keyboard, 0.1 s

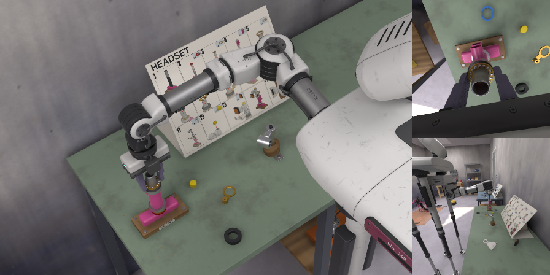R -248 1232 959, 0 100 0, 82 0 57, 41. Base. Camera 1398, -7 75 66, 100 9 0

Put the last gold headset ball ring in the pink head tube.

> x10
